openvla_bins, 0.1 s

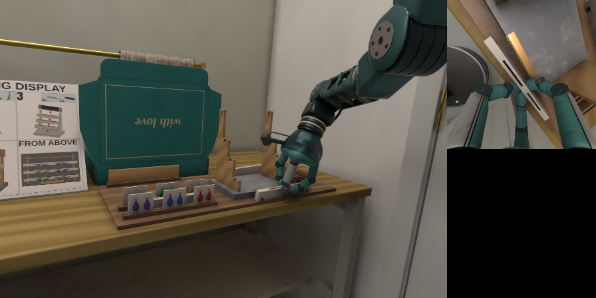R 161 100 727, -21 88 43, 51 -28 82, 10, tips 0 -12 148, 15 9 151, -10 5 149. Base. Camera 254, 6 -98 -19

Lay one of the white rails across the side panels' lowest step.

128 128 128 128 128 128 0 128 131 126 124 126 124 132 126 125 128 128 128
